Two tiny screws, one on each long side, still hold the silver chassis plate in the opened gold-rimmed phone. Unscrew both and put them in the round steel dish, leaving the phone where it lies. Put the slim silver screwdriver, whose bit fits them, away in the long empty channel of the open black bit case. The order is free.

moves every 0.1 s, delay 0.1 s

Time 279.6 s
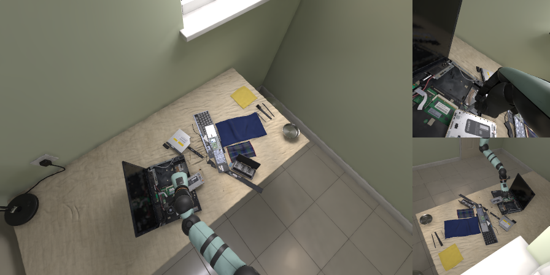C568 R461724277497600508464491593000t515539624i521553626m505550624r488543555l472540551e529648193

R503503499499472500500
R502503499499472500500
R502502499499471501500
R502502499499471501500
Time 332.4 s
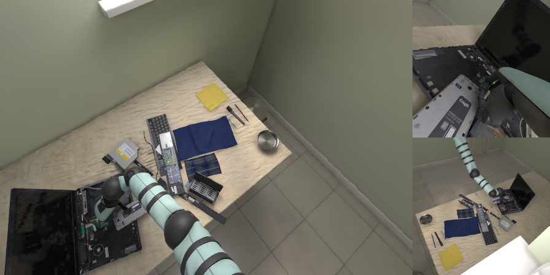C568 R399699241501600500421501439000t516540607i521550609m505544565r488541559l473538553e482628233

R499493501r500501499l500501499
R500493500r500501499
R500492500
R500493500
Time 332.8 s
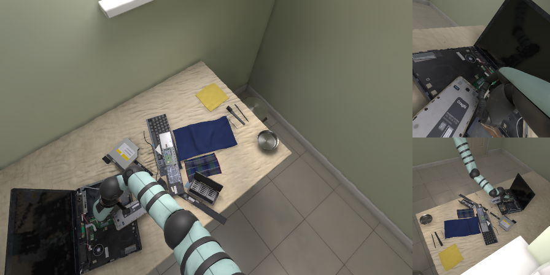C568 R399696241500600500421500438000t515540607i521550609m505545564r488542558l472539552e482628233

R500494501t501501500i500498499m500500501r500500501l500500501
R500496500m500499502r500499502
Rm500499503l500499502
Rr500499502
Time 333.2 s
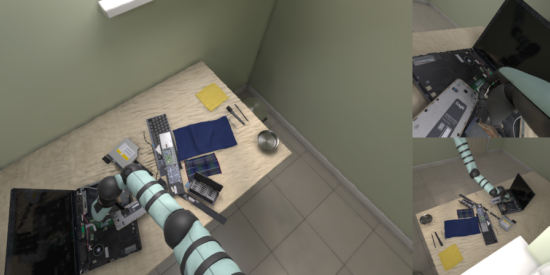C568 R399694242500600500421501439000t516540607i521550609m505545565r488542558l472539553e482628233

hold
Rm500500501
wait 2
R501500500500507501500t500501500i500499499m500500501r500500501l500500501
R501501500500515502500t500499500i500502500m500500503r500500503l500500503
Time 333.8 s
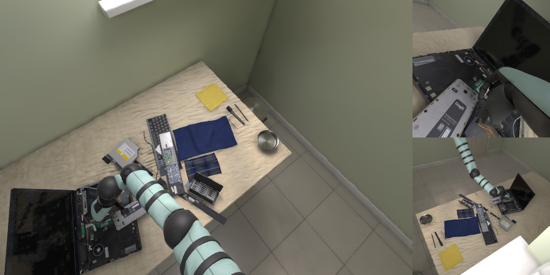C568 R399693241500600500421501439000t516540608i521550609m505544568r488541560l473539554e481628233

R503502499500523502500t500497501i501506501m500500505r500499505l500499504
R501501500501529503500t500496501i501506501m500500505r500499505l500499504
R502501500501531503500
R502501500501531503500i500502500m500500502
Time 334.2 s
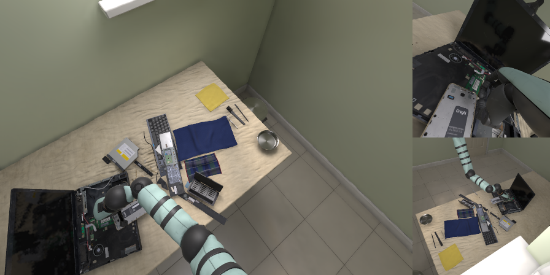C568 R399694242497600501404498473000t516537608i522556610m505543573r489540565l473538559e492638223

R501500501502529503500
R502501500502527503500
R501502500502525502500
R501502500501524502500
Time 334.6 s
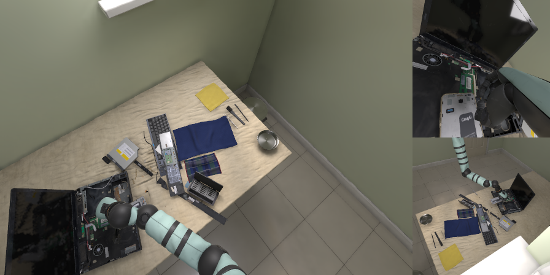C568 R400694242494600504401494516000t516535609i522557610m505543574r489540566l473538559e504645208

R501503500501524502500
R502506500502523501500
R501507499502521500500
R500507500501517499500
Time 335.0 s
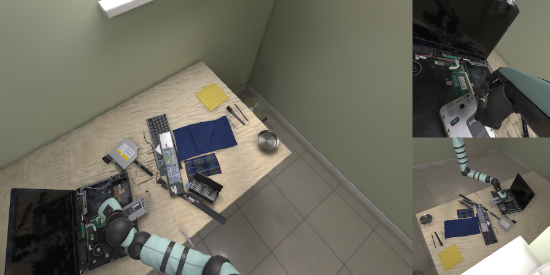C568 R400696242494600506413491549000t516535609i522557610m505543574r489540566l473538559e507647201

R500505500501512499500
R500503500501506499500
hold
hold
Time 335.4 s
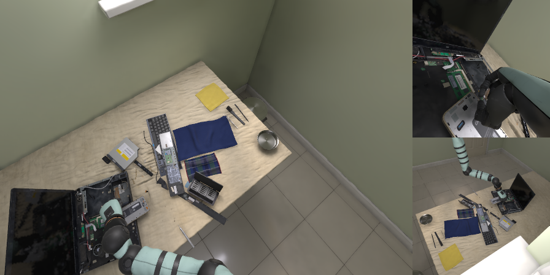C568 R401697242495600508421492561000t516535609i522557610m505543574r489540566l473538559e503646199

hold
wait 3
R500501499
hold
R500502499
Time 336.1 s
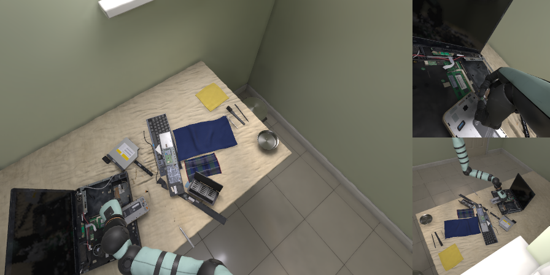C568 R401698242496600508421492561000t516535609i522557610m505543574r489540566l473538559e503646199

R500503500
R500503500
R500503500
hold
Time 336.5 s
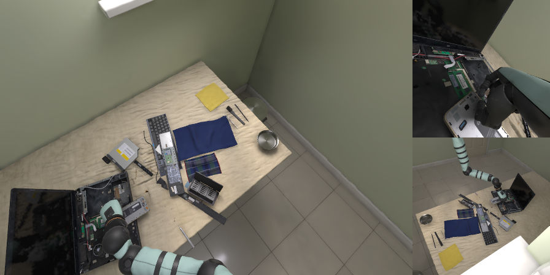C568 R400699242496600508421492561000t516536608i522557610m505543574r489540566l473538559e503646199

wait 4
Rt500503500i500496500
Rt500505500i500495500
Ri500495500
Rt500504501i500496500
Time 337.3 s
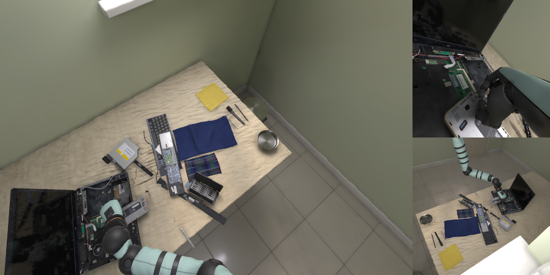C568 R400699242496600508421492561000t515538608i521554610m505543574r489540566l473538559e503646199

Rt500503500
Rt500500499i500498499
R501502500500500500500t501503498i500495497m500500497r500500498l500500498
Rt501502499i500497498r500500497
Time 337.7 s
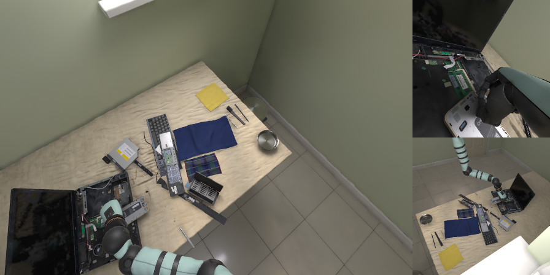C568 R400699242495600508421491561000t515541608i521551610m505543574r489540566l473538559e503646199

Rm500500497r500500497l500500497
R501501500m500500497r500500497
R501500500m500500497r500501498l500501498
R501499500r500501498
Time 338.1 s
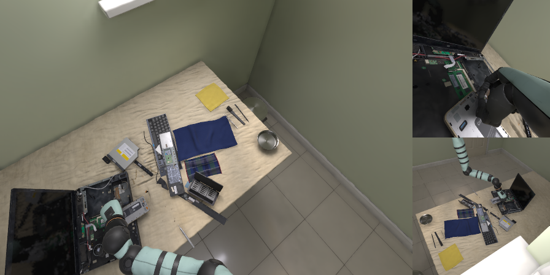C568 R400699242495600508421491561000t516541608i521551609m505544571r489540563l473538556e503646199

R501498500t500502499
R500497500
R499496500
hold
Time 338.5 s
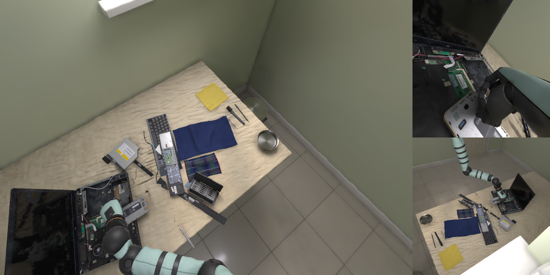C568 R401698242495600508421491561000t515541608i521551609m505543569r489541561l473538555e503646199

Rt501501499i500498499
hold
hold
R500499500500494500500i500499499
R499499500499487501500t500499500i500502500m500500502r500500502l500500502
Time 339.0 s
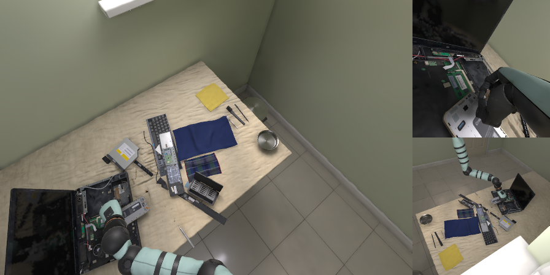C568 R401698242495600508421491561000t515540608i521550609m505543569r489541561l473538555e503646199

R500499501499481501500t500496500i501506500m500500505r500499504l500499504
R500499501499478500500t500495501i501506501m500500505r500499505
R500500500498477500500t500497501
R500500500498477501500l500500501
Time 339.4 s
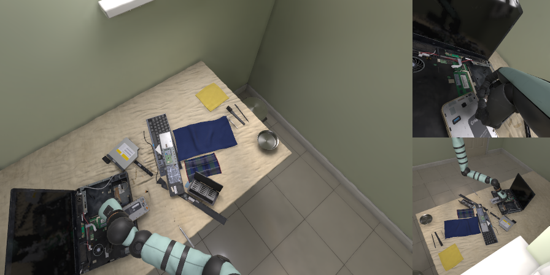C568 R400697242493600506408492538000t515537608i522555609m505543573r489540564l473538559e507647202

R501501500498477501500
R500502500498480500500
R500502501498485500500
hold
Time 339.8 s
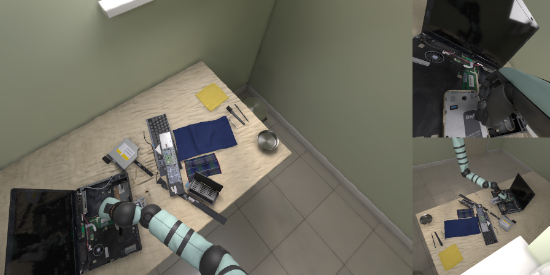C568 R400697242492600502401492507000t515536609i522557610m505543574r489540566l473538559e505645209

R501500500499498500500
hold
hold
hold
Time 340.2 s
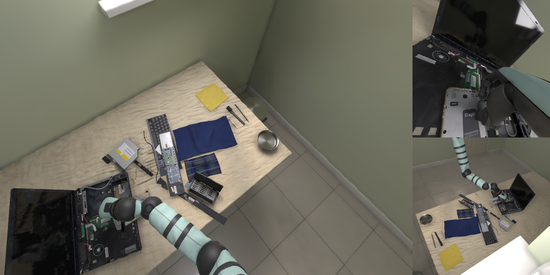C568 R400698242492600500400492500000t515536609i522557610m505543574r489540566l473538559e503645211

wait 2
R500502501
R500503501
R500503501
R500502500
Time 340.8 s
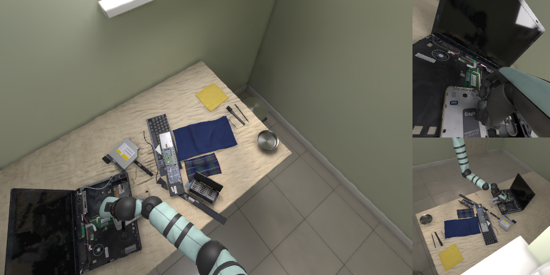C568 R400698242492600500400492500000t515536609i522557610m505543574r489540566l473538559e503645211

R500502500
R500503499
R500503499
hold
hold
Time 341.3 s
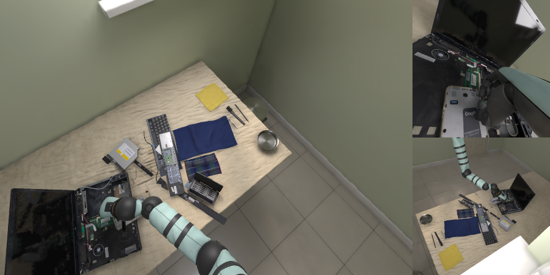C568 R400699242492600500400492500000t515536608i522557610m505543574r489540566l473538559e503645211

Rt500499501
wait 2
Rt500503501i500496500
Rt500504501i500495500
Ri499495500
Rt500503501i500496500
Rt500503500i500499500
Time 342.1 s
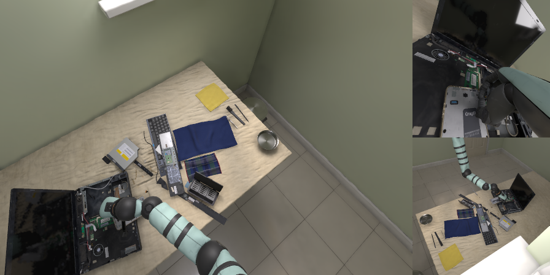C568 R400699242491600500400491500000t515540608i521552610m505543574r489540566l473538559e503645211

Rt500500499i500498499
Rt501503498i500496497m500500498r500500498l500500498
Rt501505497i499493496m500500497r500500497
Rm500500497l500500497
Rm500500497r500500497
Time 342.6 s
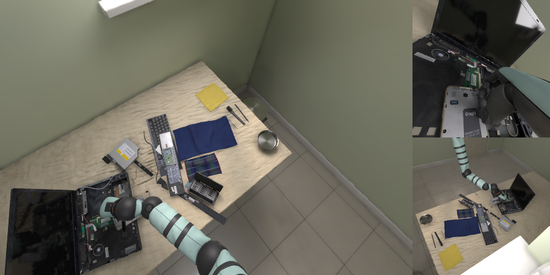C568 R400699242492600500400492500000t516541607i521551609m505544572r489540564l473538558e503645211

R501500500t501505498m500500497r500500497l500500498
R501499500m500500497l500500498
R500498500m500500497r500500497l500500498
R500497500t501506498m500500497l500500498
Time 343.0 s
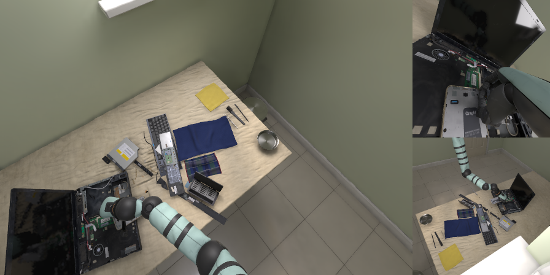C568 R400699242492600500400492500000t515541608i521550609m505544568r489540561l473538555e503645211

R500497500m500500497r500501497l500501498
R500497500t501506497m500500497l500501498
R500496500i499494496m500501498r500501498l500501498
R500497500m500501498r500501499
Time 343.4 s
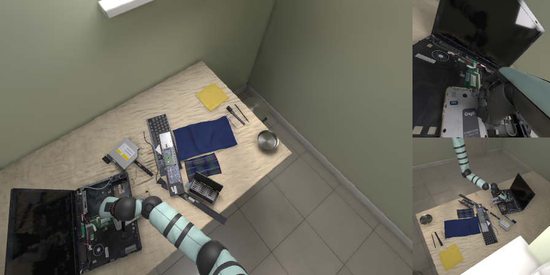C568 R400698242492600500400492500000t515541608i521550609m505544565r488541558l473538553e503645211

R500499500m500501499r500501499l500501499
Rt501501500i500498499m500501499r500501499l500501499
Rm500500501r500501501l500501500
Rm500499503r500500502l500500502
Rt500501499m500499504r500499503l500499503
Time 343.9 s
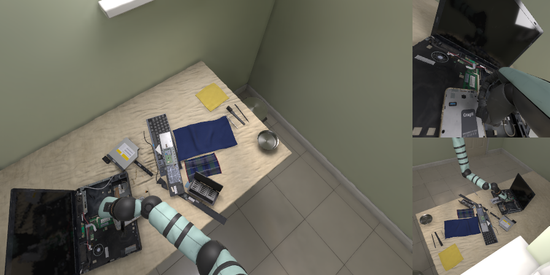C568 R400697242492600500400492500000t515541608i521550609m505545563r488542556l472540551e503645211

hold
R500500500500499500500t500501499i500499499m500500502r500499502l500499502
R500501500501497500500t500499500i500502500m500500504r500499504l500499503
R499502500502495499500t500496500i500506500m500500506r500499506l500499504
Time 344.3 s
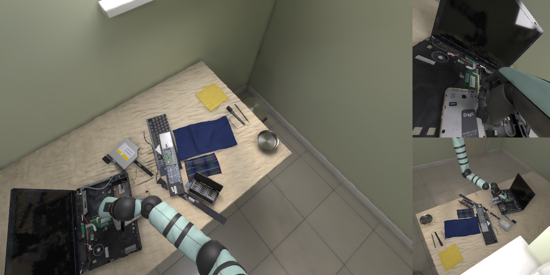C568 R400697242492600500400492500000t515540608i521550609m505544567r488541559l473539554e503645211

R499502499502493498500t500495500i500507500m500500506r500499506l500499504
R498501500502492498500t500497500i500504500m500500504
R499501500501493499500
R500501499501496499500l500500501
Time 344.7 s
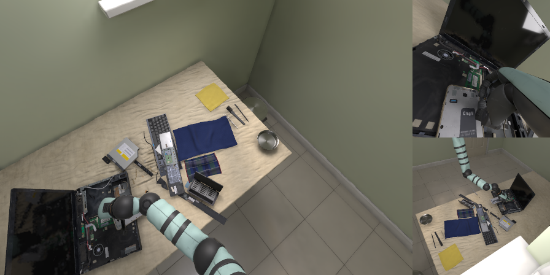C568 R400698242494600502401494490000t515536608i522557609m505544573r489540566l473537559e501643214

R500501500
hold
hold
hold
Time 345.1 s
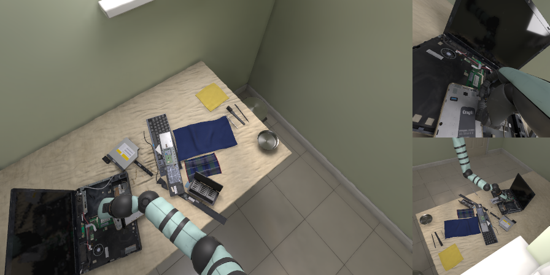C568 R400698242495600503401495486000t515536608i522557609m505544574r489540566l473537560e500643214

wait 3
R500501499
R500502499
R500503499
R500503500
hold
